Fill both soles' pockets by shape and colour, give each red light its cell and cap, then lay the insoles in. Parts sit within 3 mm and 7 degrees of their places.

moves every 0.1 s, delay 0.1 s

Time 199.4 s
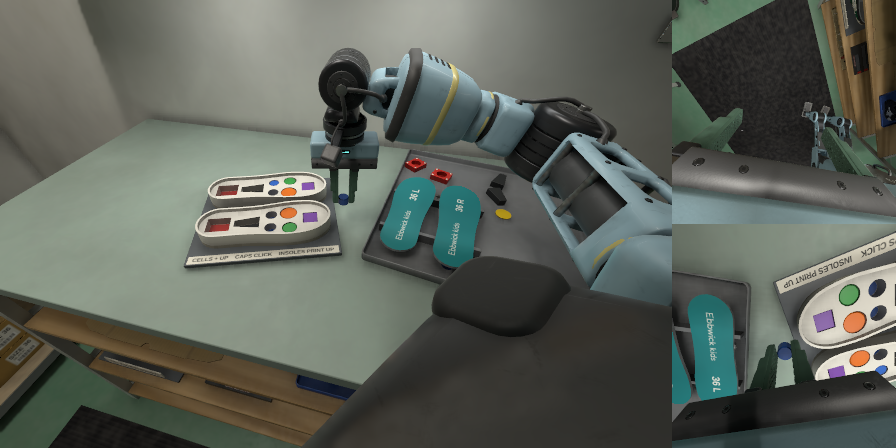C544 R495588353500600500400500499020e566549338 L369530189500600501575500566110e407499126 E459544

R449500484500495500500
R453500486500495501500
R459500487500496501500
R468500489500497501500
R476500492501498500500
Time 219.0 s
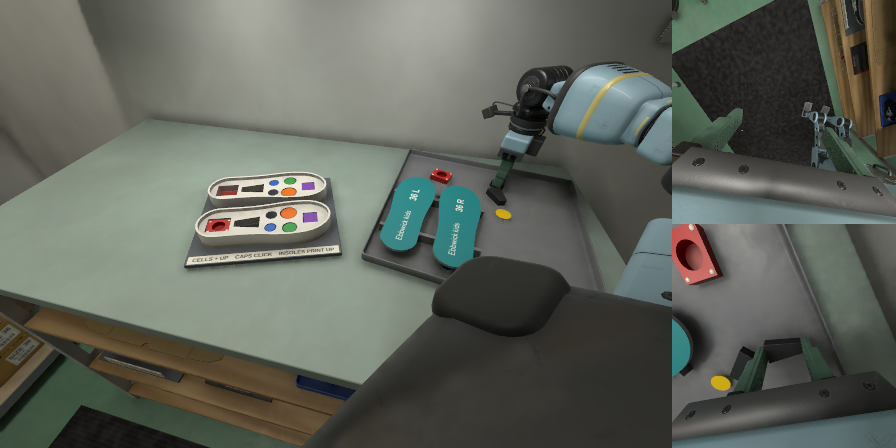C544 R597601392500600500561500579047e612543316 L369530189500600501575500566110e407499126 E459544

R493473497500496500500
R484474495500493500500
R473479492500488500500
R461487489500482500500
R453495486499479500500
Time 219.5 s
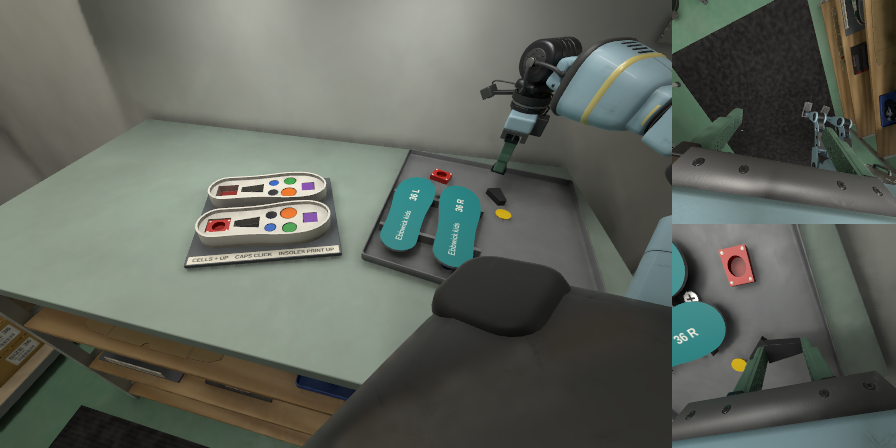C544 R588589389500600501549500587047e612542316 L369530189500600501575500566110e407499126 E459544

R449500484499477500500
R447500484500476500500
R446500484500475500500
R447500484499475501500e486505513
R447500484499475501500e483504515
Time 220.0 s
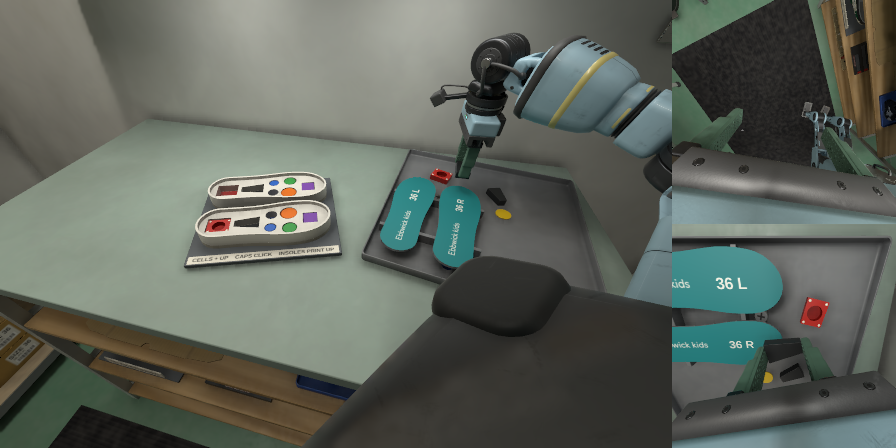C544 R560589380500600500507500600047e607545321 L369530189500600501575500566110e407499126 E459544

R447500484500476500500e479505516
R447501483500476500500e476507517
R447500484500475501500e472506518
R447500484499475500500e469506518
R446500484500476500500
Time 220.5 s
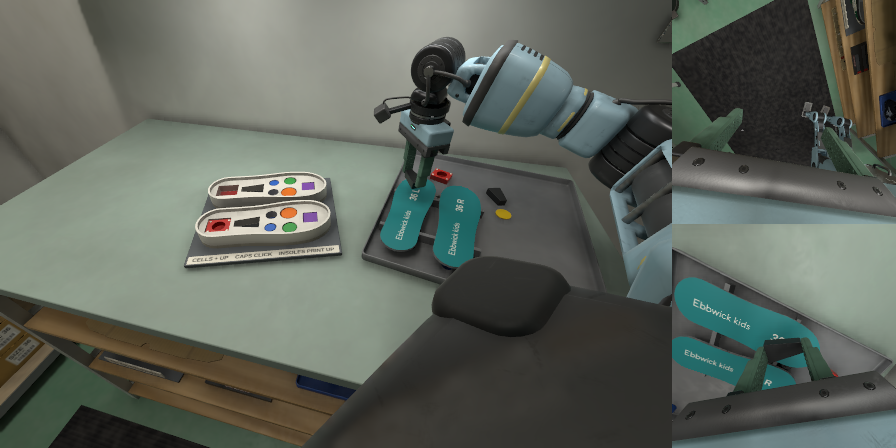C544 R532588372500600500461500592047e593548329 L369530189500600501575500566110e407499126 E459544

R446500484500476501500
R447500484500476501500
R448500484500475500500
R447500484500475500500
R447500484500476500500
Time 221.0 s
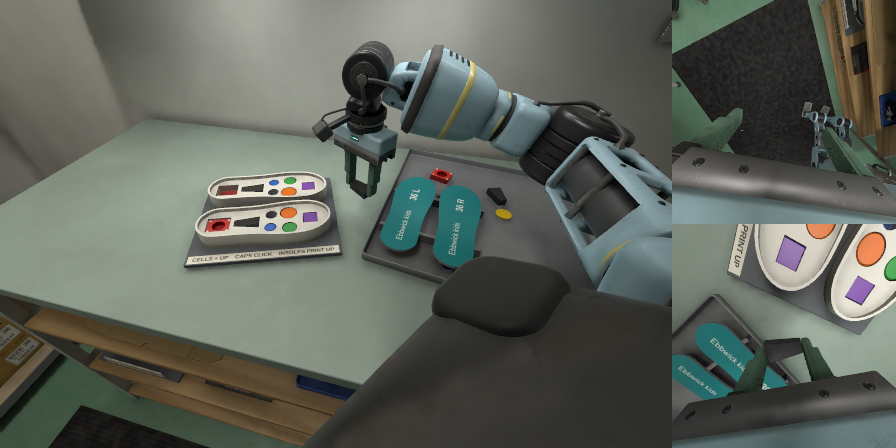C544 R503588362500600500424500565047e572551337 L369530189500600501575500566110e407499126 E459544

R447500484500476500500
R447500484500476501500
R447500484500476501500
R447500485500476501500
R449500485500476500500
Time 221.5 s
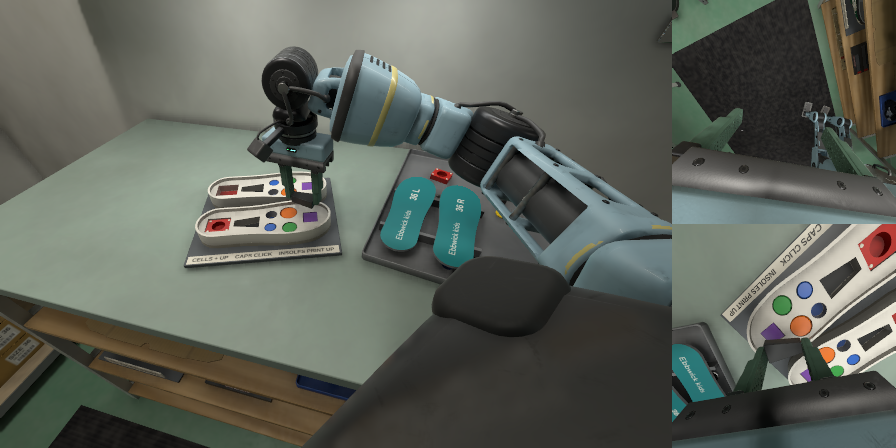C544 R475588354500600500403500526047e546552339 L369530189500600501575500566110e407499126 E459544

R455501486500479500500
R462500488500483501500
R471499492500487501500
R480500494500490500500
R489503497500494500500
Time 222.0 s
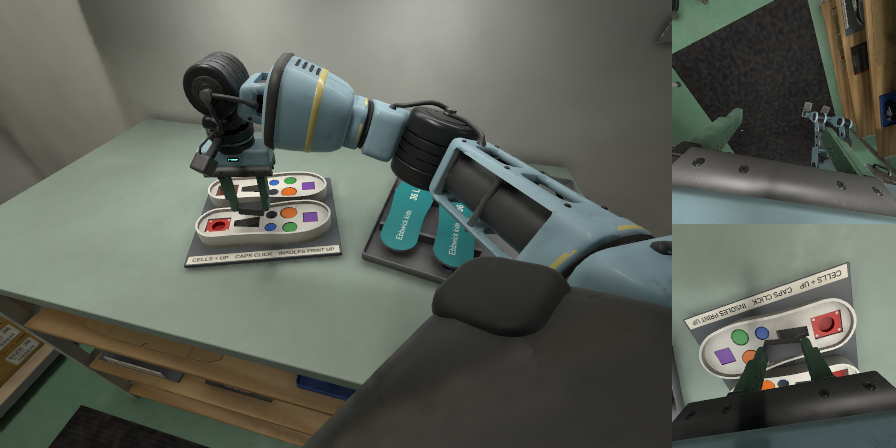C544 R454588347500600500400500493047e528550335 L369530189500600501575500566110e407499126 E459544

R495506499
R499509500
R500510500
R500507500
hold
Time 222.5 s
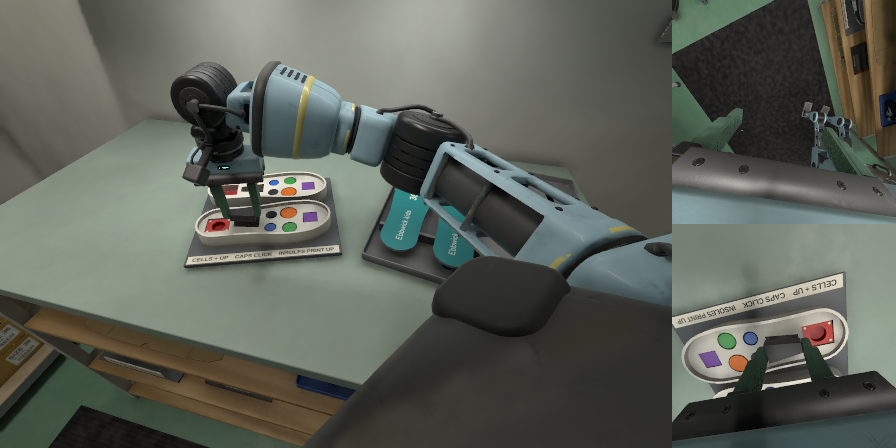C544 R452592346500600499401500489047e527552335 L369530189500600501575500566110e407499126 E459544

hold
hold
R501502500
R501504501
R501506501
R501505501501499500500
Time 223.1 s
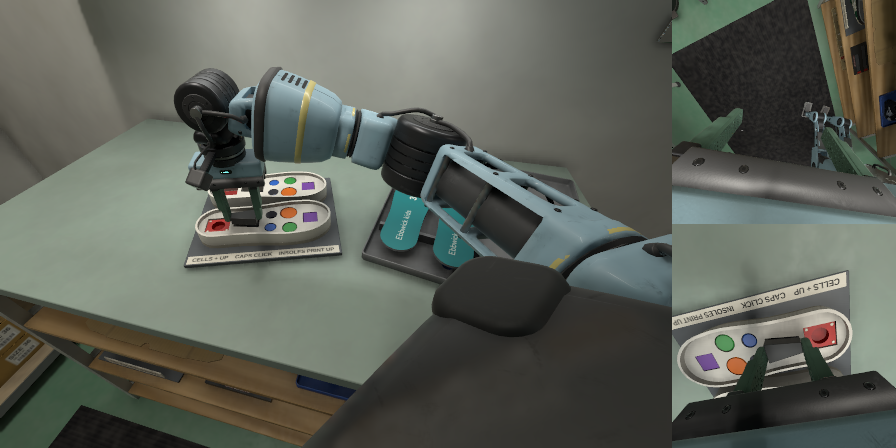C544 R452594347500600500401500489047e528553335 L369530189500600501575500566110e407499126 E459544

R501505500
R501505500500500500500
R500506500
R500505500
R500505500
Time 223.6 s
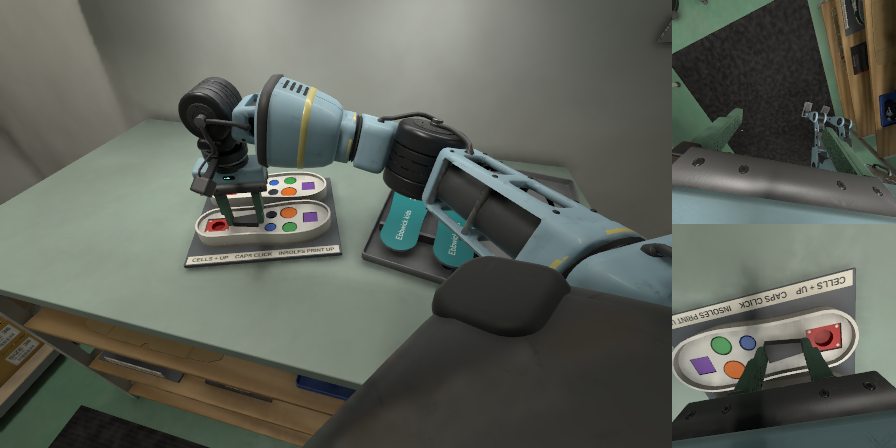C544 R453596347500600500401500489047e528554335 L369530189500600501575500566110e407499126 E459544

R500505500
R500500500
hold
hold
hold
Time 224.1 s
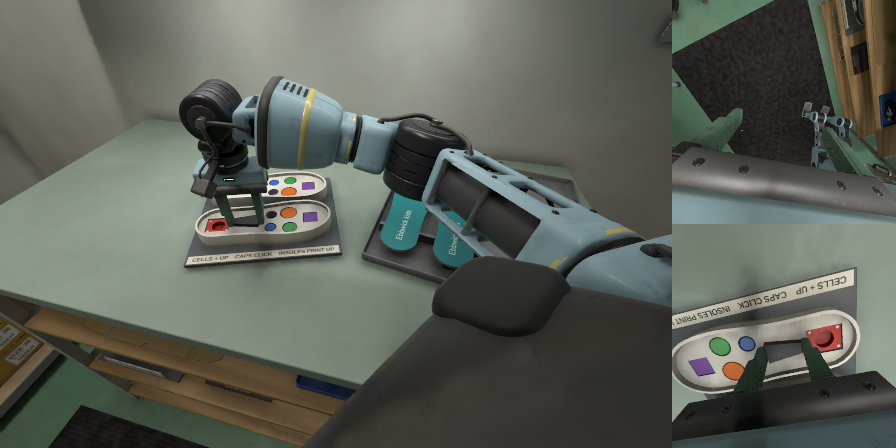C544 R453597347500600500401500489047e528554335 L369530189500600501575500566110e407499126 E459544

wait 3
R500499500
R500498500
R500497500
R500499500
R500501500
R501503500
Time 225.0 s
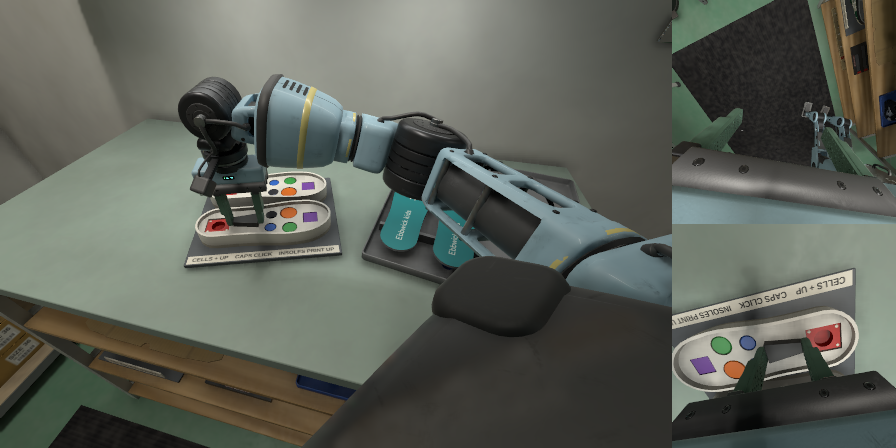C544 R453596347500600500401500489047e528554335 L369530189500600501575500566110e407499126 E459544

R501504500
R500504500
R500504500
R500500500500500500500
hold
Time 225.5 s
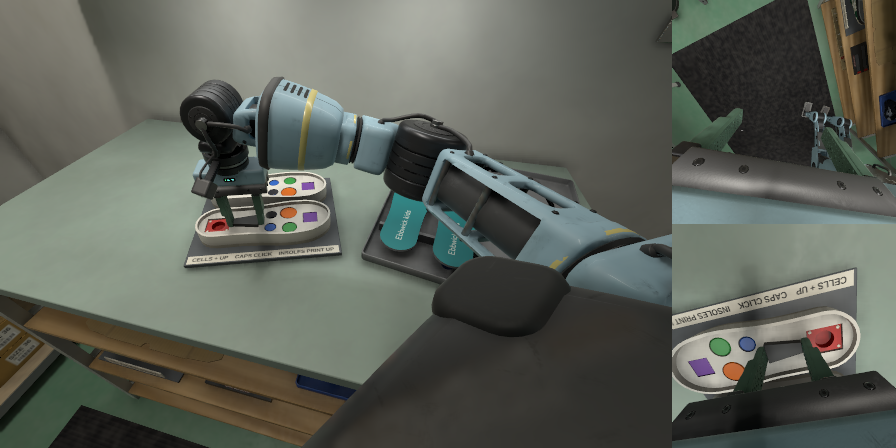C544 R453597347500600500401500489047e529554335 L369530189500600501575500566110e407499126 E459544

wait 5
R500499500
R500498500
hold
R500499500
R500501500
